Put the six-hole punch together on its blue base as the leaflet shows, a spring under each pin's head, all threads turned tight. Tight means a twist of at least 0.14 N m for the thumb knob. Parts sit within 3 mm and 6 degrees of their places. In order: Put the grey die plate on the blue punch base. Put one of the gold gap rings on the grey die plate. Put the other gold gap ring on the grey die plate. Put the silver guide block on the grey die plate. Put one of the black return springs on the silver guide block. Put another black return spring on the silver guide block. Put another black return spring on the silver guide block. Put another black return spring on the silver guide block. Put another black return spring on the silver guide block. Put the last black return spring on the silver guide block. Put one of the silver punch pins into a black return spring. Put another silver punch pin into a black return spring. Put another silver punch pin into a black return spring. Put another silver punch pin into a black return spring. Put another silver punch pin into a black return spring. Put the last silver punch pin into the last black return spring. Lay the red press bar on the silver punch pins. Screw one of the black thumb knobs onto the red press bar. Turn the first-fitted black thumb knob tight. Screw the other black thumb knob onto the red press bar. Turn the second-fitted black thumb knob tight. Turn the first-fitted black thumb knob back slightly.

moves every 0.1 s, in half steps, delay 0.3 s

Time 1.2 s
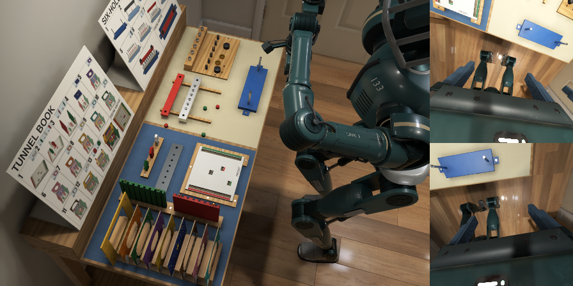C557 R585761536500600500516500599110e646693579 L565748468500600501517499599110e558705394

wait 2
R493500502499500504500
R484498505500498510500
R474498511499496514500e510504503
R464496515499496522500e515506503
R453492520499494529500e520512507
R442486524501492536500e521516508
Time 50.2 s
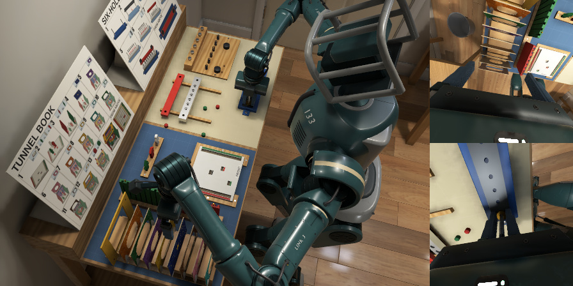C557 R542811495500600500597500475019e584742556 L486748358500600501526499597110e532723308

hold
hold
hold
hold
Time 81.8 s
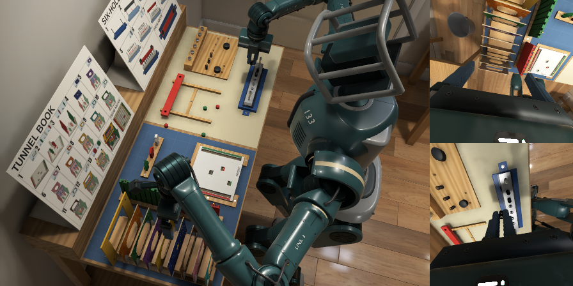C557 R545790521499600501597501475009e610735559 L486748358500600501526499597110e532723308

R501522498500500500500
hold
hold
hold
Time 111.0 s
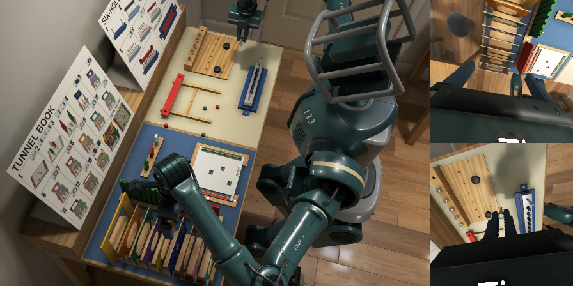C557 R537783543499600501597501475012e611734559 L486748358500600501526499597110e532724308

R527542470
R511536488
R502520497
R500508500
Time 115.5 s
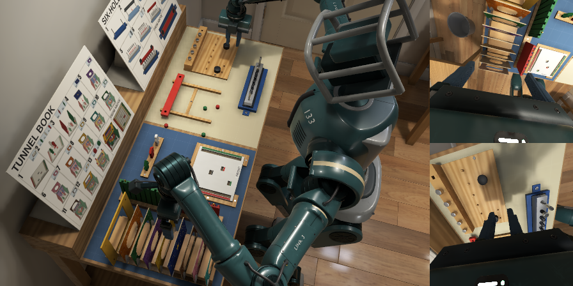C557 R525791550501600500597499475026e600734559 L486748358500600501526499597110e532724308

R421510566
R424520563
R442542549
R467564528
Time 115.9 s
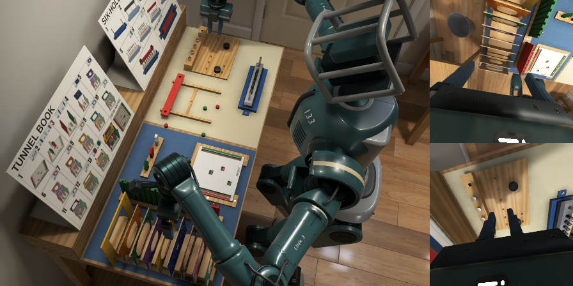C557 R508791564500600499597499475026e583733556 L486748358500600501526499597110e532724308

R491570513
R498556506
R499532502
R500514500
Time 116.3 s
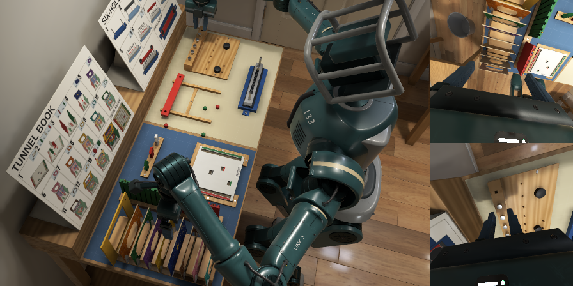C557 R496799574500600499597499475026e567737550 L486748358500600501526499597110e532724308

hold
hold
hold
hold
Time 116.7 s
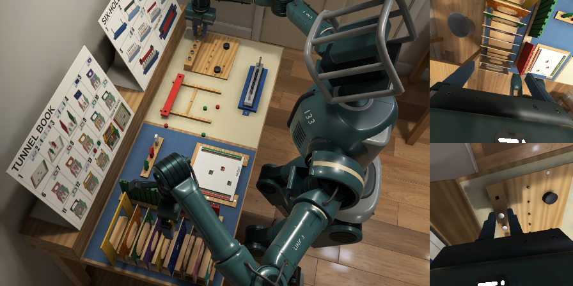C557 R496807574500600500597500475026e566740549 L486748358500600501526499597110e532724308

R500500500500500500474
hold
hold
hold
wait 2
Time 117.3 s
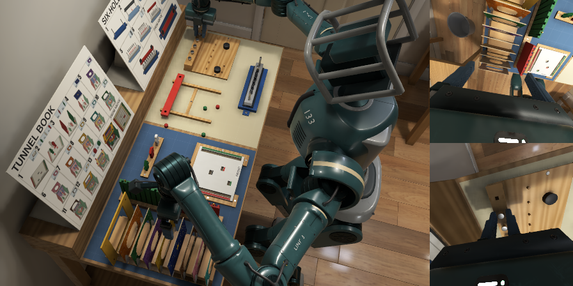C557 R496807574500600500597500475015e566740549 L486748358500600501526499597110e532724308

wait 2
R500480500
R500458500
R500430500
R504414495
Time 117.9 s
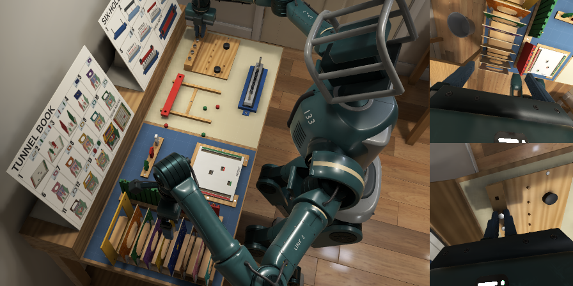C557 R496807574500600500597500475012e566740549 L486748358500600501526499597110e532724308

R519410481
R539422464
R562454444
R575484429
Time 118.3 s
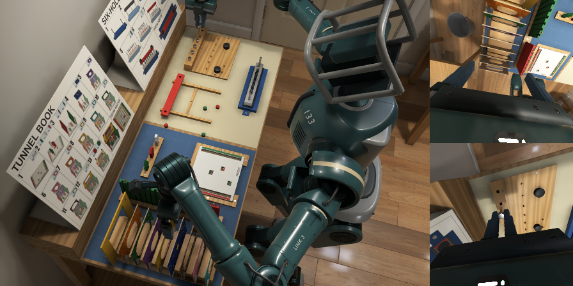C557 R497791574500600500597500475012e568735550 L486748358500600501526499597110e532724308

R583500422
R584500420
R584500420
R584502420
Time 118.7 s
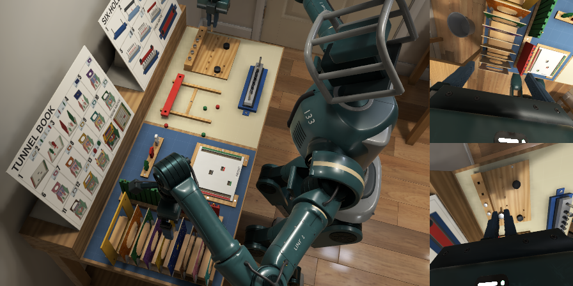C557 R512783559499600501597501475012e588731558 L486748358500600501526499597110e532724308

R584502420
R584502420
R584502420
R580506422498500496500
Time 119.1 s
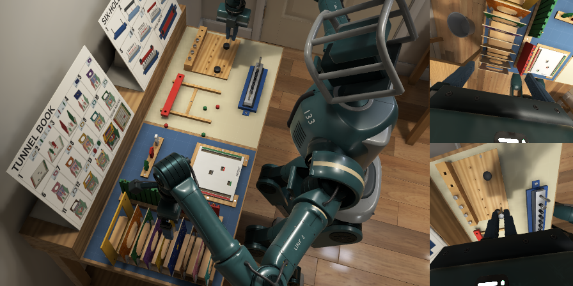C557 R527783545499600501597501475012e600733559 L486748358500600501526499597110e532724308

R571520431
R559536444
R535542466
R515536486
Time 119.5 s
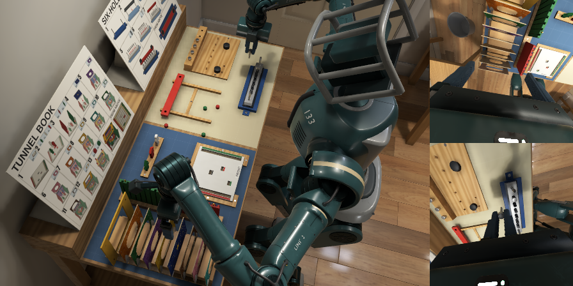C557 R544784529499600501597501475012e612734559 L486748358500600501526499597110e532724308

R502522497
hold
hold
hold
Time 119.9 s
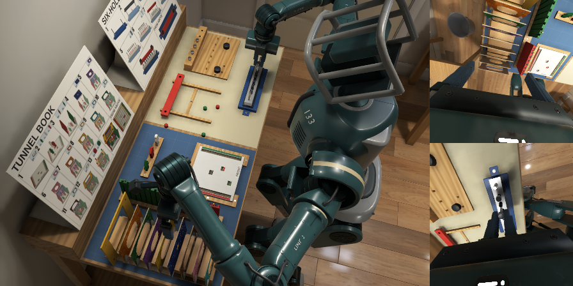C557 R550791523500600500597500475012e616735559 L486748358500600501526499597110e532724308

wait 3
R499502502
R499504502
R499508502
R500510500
R500512500
R500514500
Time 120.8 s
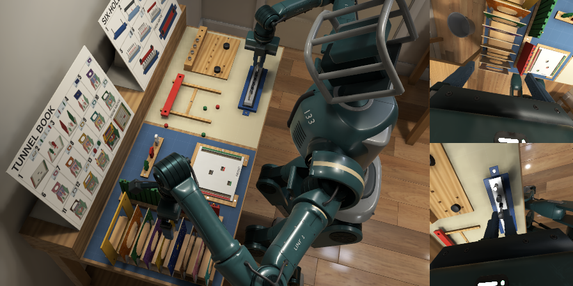C557 R550792523500600500597500475012e616735559 L486748358500600501526499597110e532724308

R500520500
R500524500
R500524500
R500522500
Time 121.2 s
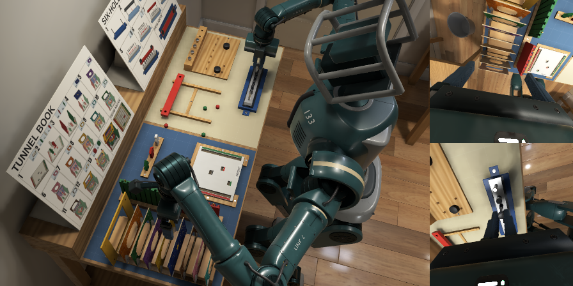C557 R550794523500600500597500475012e616736559 L486748358500600501526499597110e532724308

R500516500
R500512500
hold
R500504500
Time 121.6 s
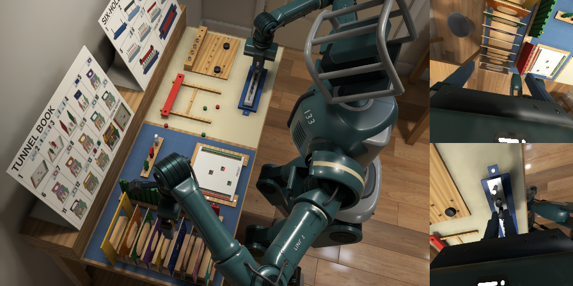C557 R550799523500600500597500475012e616736559 L486748358500600501526499597110e532724308

hold
hold
hold
R500500500500500500514
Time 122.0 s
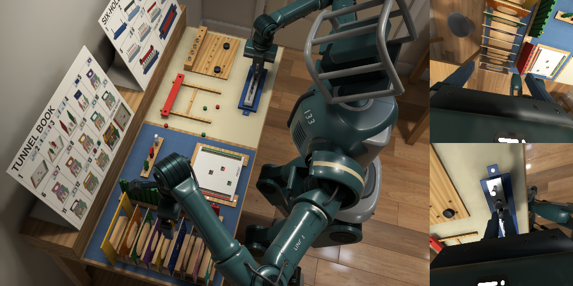C557 R550801523500600500597500475012e616736559 L486748358500600501526499597110e532724308

hold
hold
hold
R500492500
R500476500
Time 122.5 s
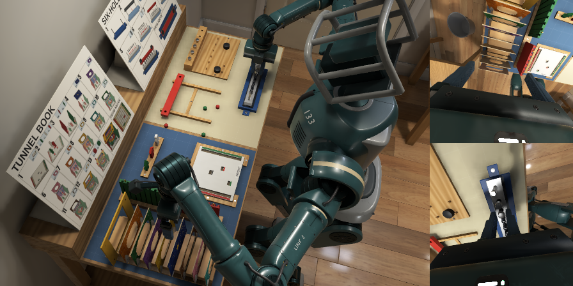C557 R550801523500600500597500475024e616736559 L486748358500600501526499597110e532724308

R490460507
R472450521
R450458538
R432478552e455488504 Le499500502
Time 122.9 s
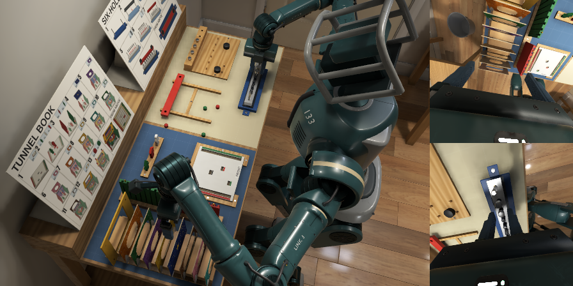C557 R550799523500600500597500475026e616736559 L486748358500600501526499597110e532724308

R420494561e446486502
R418498564
R419502562502500501500
R419502562
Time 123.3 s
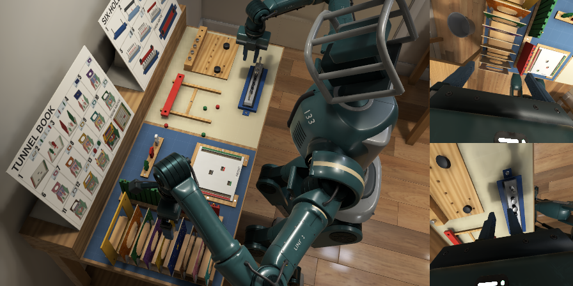C557 R538791532500600500597499475026e607734559 L486748358500600501526499597110e532724308

R418500564
R416500563
R416502563
R419502562500500503500
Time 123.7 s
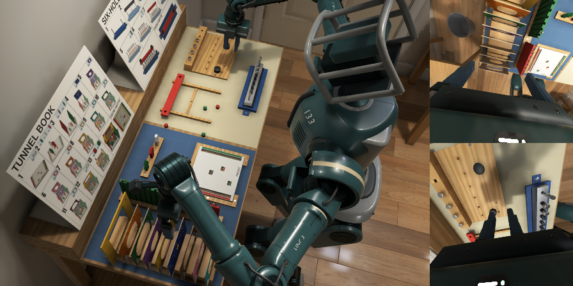C557 R523791543500600500597500475026e597733559 L486748358500600501526499597110e532724308

R422510562
R424524559
R442544544
R469566525
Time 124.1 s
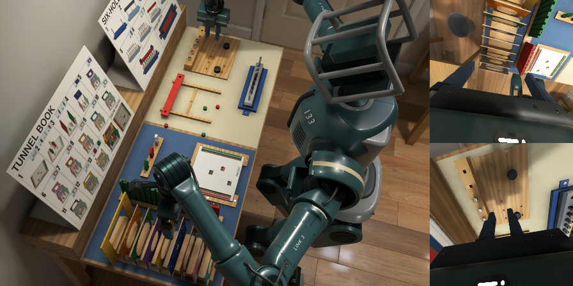C557 R506791557500600500597500475026e581733556 L486748358500600501526499597110e532724308

R490570510e480522490
R498556503
R498532499
hold
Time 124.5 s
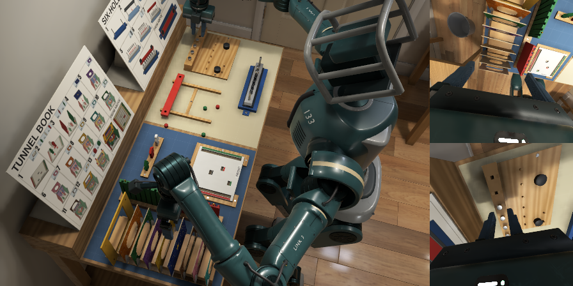C557 R494799566500600499597500475026e568737550 L486748358500600501526499597110e532724308

R500502500
hold
hold
R500500500500500500474
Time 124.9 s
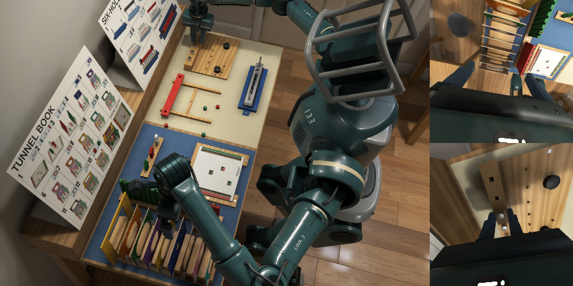C557 R494807566500600500597500475026e567739549 L486748358500600501526499597110e532724308

hold
hold
hold
hold
hold
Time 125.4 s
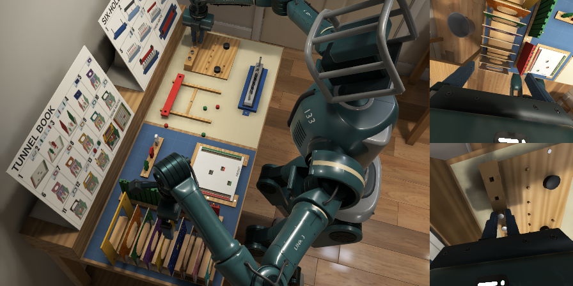C557 R494807566500600500597500475014e567739549 L486748358500600501526499597110e532724308

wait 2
R500482500
R500460500
R500430500
R505414496
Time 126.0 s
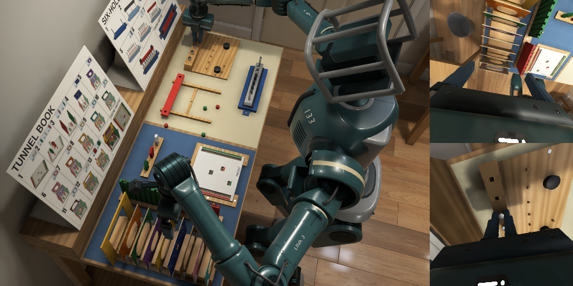C557 R494807566500600500597500475012e567739549 L486748358500600501526499597110e532724308

R517410483
R537420467
R558450448
R576482434
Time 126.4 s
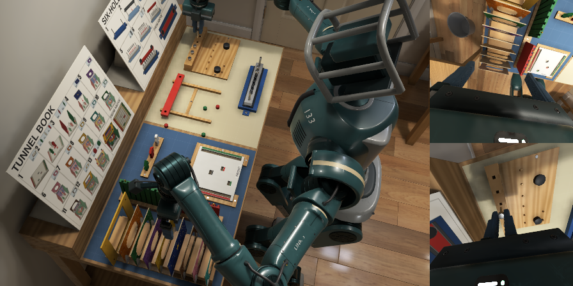C557 R495792565499600500597501475012e568734550 L486748358500600501526499597110e532724308

R585500426
R586502424
R586502424
R586502424
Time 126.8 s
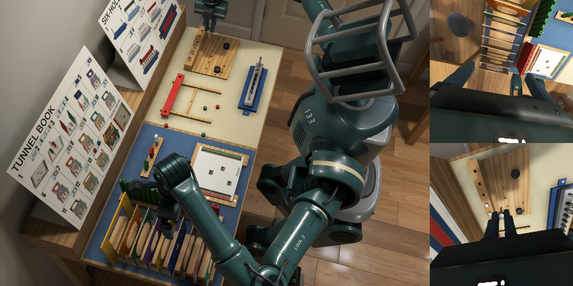C557 R507783554499600501597501475012e581730556 L486748358500600501526499597110e532724308

R586502424498500496500
R586502424
R584502423
R583506425
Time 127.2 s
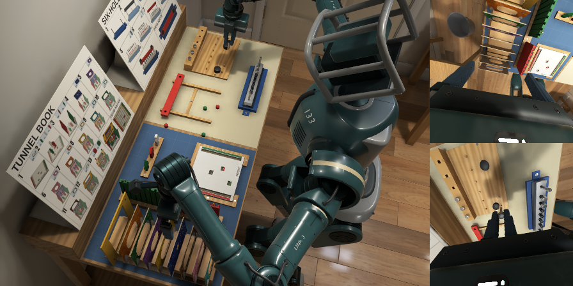C557 R527783537499600501597501475012e600732559 L486748358500600501526499597110e532724308

R573520435
R558536448
R534542468
R514536488
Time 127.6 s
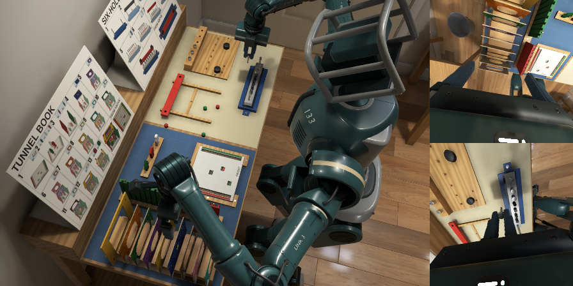C557 R542783523499600501597501475012e608733559 L486748358500600501526499597110e532724308

R502520497
R500508500
hold
R500500500
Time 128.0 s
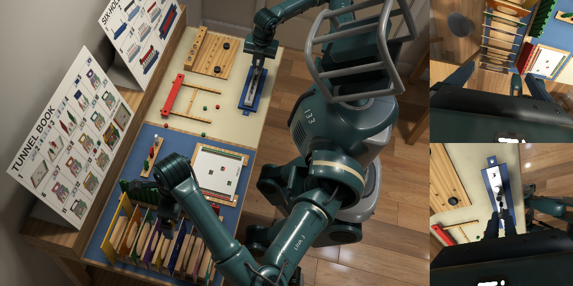C557 R548791518500600500597500475012e612734559 L486748358500600501526499597110e532724308

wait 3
R502504501
R502506501
R503508500
R500510500
R500512500
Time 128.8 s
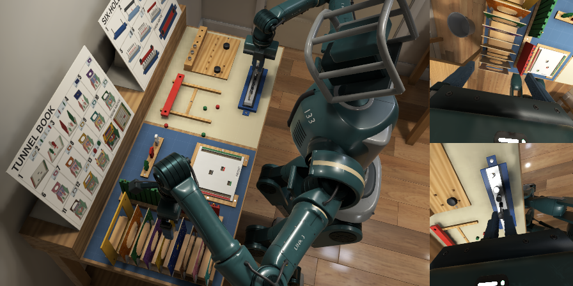C557 R548792518500600500597500475012e612734559 L486748358500600501526499597110e532724308

R500514500
R500520500
R500524500
R500524500
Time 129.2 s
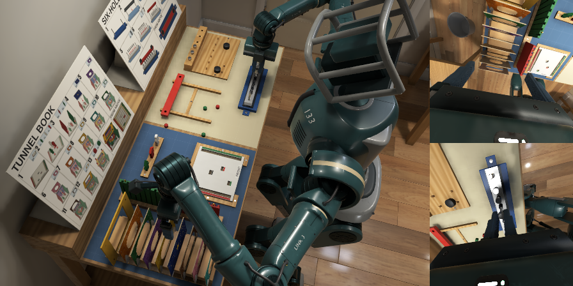C557 R549794518500600500597500475012e612735559 L486748358500600501526499597110e532724308

R497520500
R497516500
R497512500
R500508500
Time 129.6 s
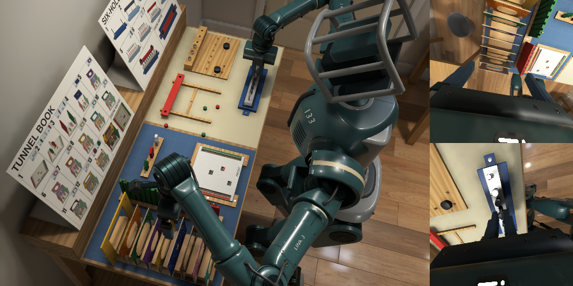C557 R549798518500600499597500475012e612736559 L486748358500600501526499597110e532724308

R500504500
hold
hold
R500500500500500500514
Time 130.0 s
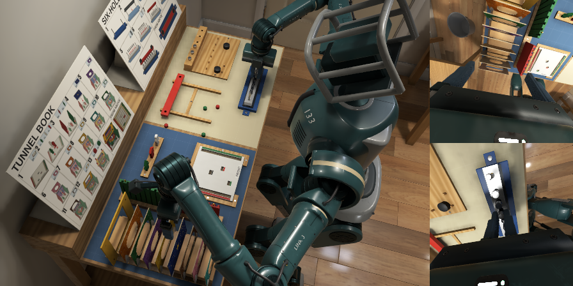C557 R548801518500600499597500475012e611736559 L486748358500600501526499597110e532724308

hold
hold
hold
R500498500
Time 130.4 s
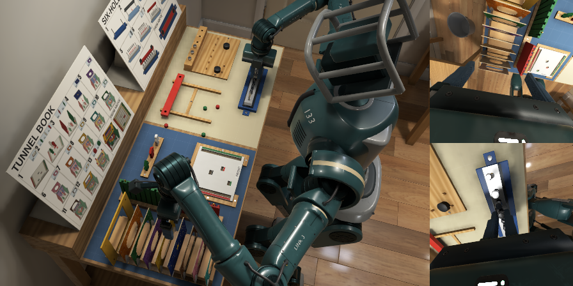C557 R548801518500600499597500475018e611736559 L486748358500600501526499597110e532724308

R500484500
R498468503
R479454515
R460450528
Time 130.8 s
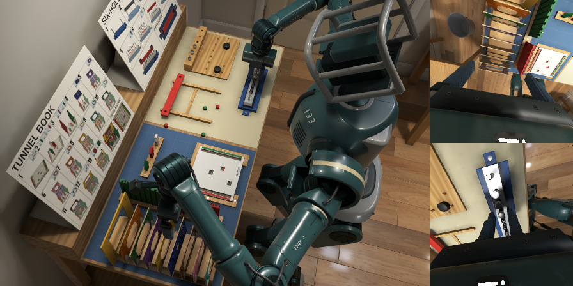C557 R548801518500600499597500475026e611736559 L486748358500600501526499597110e532724308

R438464544
R422486555
R416496560
R414498559
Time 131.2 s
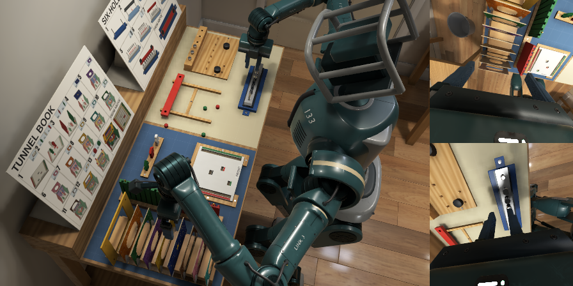C557 R543792522500600499597500475026e609735559 L486748358500600501526499597110e532724308

R414498559
R415498561e439494492
R415498561e436494490
R415498561e431496486
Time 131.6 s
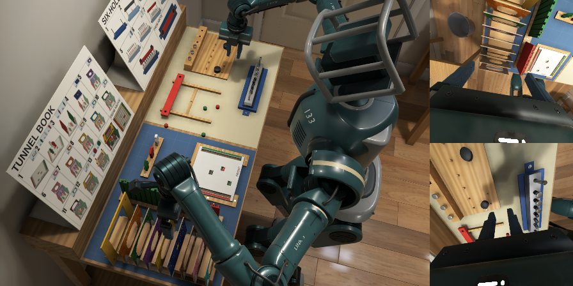C557 R525790534501600499597499475026e598735559 L486748358500600501526499597110e532724308

R415500561e428502479
R415502561e426500475
R422520555503500502500e431504472
R434540546
